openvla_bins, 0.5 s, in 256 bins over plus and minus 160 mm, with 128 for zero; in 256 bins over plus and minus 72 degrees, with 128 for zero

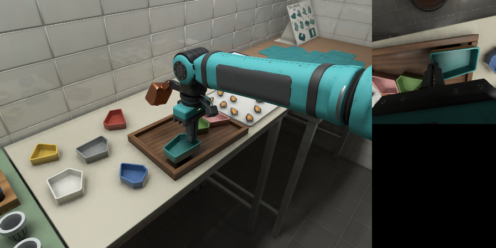R 18 38 780, 0 82 57, -68 42 -61, 4. Camera 539, 0 -82 -57

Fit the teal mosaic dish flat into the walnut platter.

128 143 136 128 128 128 0
